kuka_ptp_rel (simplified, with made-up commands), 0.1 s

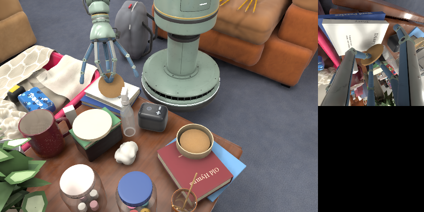R joints 64 26 11 25 -88 -11 2, 354 -375 115, 62 0 -79, 79 0 62, 2, tips 0 -8 190, 103 -33 190, 4 5 193, -4 6 193, -102 -33 189. Torso joints 16. Camera 1075 -323 734, -66 12 -74, 18 98 0

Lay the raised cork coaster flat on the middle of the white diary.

PTP_REL {A1 0.24, A2 0.05, A3 0.03, A4 -0.01, A5 -0.15, A6 -0.02, A7 -0.18}
GRIP(0.0)
SET_thumb({thumb_x 0.0, thumb_y -3.1, thumb_z 1.0})
SET_middle({middle_x 3.3, middle_y 4.3, middle_z 2.0})
SET_ring({ring_x -3.3, ring_y 4.3, ring_z 1.9})
